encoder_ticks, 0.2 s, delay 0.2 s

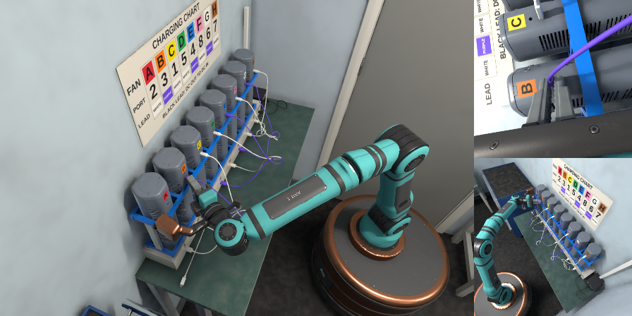R joints -55 18 86 -93 81 15, 706 540 1095, 90 -43 0, 0 0 -100, 7. Camera 308 947 1833, 33 -57 -75, -87 -50 0
1420,2257,3026,995,2971,2215,7

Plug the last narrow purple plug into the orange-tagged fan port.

1420,2257,3027,995,2971,2215,20
